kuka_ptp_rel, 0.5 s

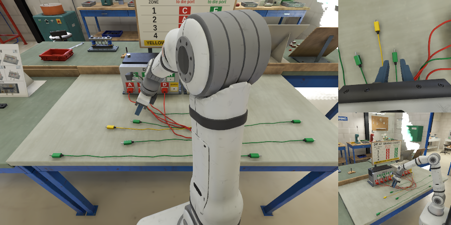R joints -2 11 113 31 48 -82, 541 100 84, 18 39 -90, 90 -43 -1, 25. Torso joints 353. Base. Camera 3 125 550, 70 -22 -68, -30 -95 0

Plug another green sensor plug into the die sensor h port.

PTP_REL {A1 -1.38, A2 4.73, A3 2.39, A4 3.93, A5 -6.52, A6 -4.51}
